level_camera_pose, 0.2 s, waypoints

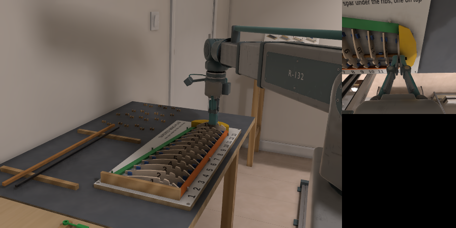R 146 344 1074, 0 100 -1, 38 1 93, 3. Camera 397, 1 29 96, 100 -2 0
R537586518500600499538501593003

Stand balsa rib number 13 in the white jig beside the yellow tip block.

R537588518500600499538501593000
